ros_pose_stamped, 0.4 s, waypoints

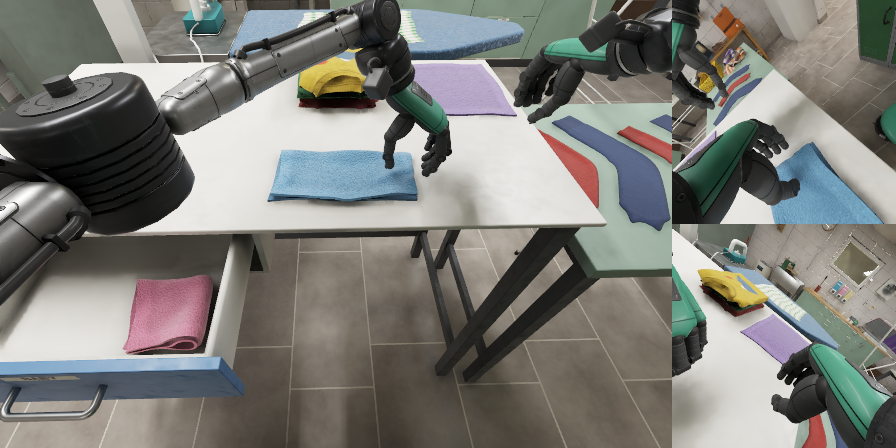R 619 -314 1011, 18 11 -98, 96 18 20, 22, tips 15 28 124, 21 65 126, 4 65 126, -12 67 122, -28 69 109. L 566 -124 937, 1 10 -100, 10 99 10, 47, tips 15 -16 124, 21 -77 125, 4 -78 125, -13 -78 121, -28 -80 110. Base. Head 0 42. Camera 140 0 1284, 65 0 -76, 0 -100 0
right_pose: {position: {x: 0.6190, y: -0.3136, z: 1.0108}, orientation: {x: 0.634, y: 0.766, z: 0.100, w: 0.036}}
right_gripper: {position: 0.0223}
right_thumb: {thumb_x: 0.0149, thumb_y: 0.0279, thumb_z: 0.1240}
right_index: {index_x: 0.0209, index_y: 0.0651, index_z: 0.1256}
right_middle: {middle_x: 0.0039, middle_y: 0.0652, middle_z: 0.1255}
right_ring: {ring_x: -0.0122, ring_y: 0.0666, ring_z: 0.1218}
right_little: {little_x: -0.0279, little_y: 0.0686, little_z: 0.1092}
left_pose: {position: {x: 0.5655, y: -0.1240, z: 0.9366}, orientation: {x: 0.052, y: 0.997, z: 0.049, w: 0.001}}
left_gripper: {position: 0.0466}
left_thumb: {thumb_x: 0.0147, thumb_y: -0.0160, thumb_z: 0.1243}
left_index: {index_x: 0.0209, index_y: -0.0775, index_z: 0.1254}
left_middle: {middle_x: 0.0039, middle_y: -0.0778, middle_z: 0.1250}
left_ring: {ring_x: -0.0125, ring_y: -0.0779, ring_z: 0.1215}
left_little: {little_x: -0.0276, little_y: -0.0798, little_z: 0.1096}
base: {forward: 0.0000, left: 0.0000, turn_left: 0.000}
head: {pan: -0.002, tilt: 0.734}

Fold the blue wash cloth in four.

right_gripper: {position: 0.0229}
right_thumb: {thumb_x: 0.0150, thumb_y: 0.0276, thumb_z: 0.1240}
right_index: {index_x: 0.0209, index_y: 0.0650, index_z: 0.1256}
right_middle: {middle_x: 0.0039, middle_y: 0.0647, middle_z: 0.1253}
right_ring: {ring_x: -0.0123, ring_y: 0.0675, ring_z: 0.1218}
right_little: {little_x: -0.0278, little_y: 0.0684, little_z: 0.1091}
left_pose: {position: {x: 0.5671, y: -0.1241, z: 0.9187}, orientation: {x: 0.035, y: 0.999, z: 0.034, w: 0.001}}
left_gripper: {position: 0.0469}
left_thumb: {thumb_x: 0.0149, thumb_y: -0.0153, thumb_z: 0.1242}
left_index: {index_x: 0.0209, index_y: -0.0776, index_z: 0.1253}
left_middle: {middle_x: 0.0039, middle_y: -0.0783, middle_z: 0.1249}
left_ring: {ring_x: -0.0125, ring_y: -0.0778, ring_z: 0.1214}
left_little: {little_x: -0.0276, little_y: -0.0800, little_z: 0.1096}
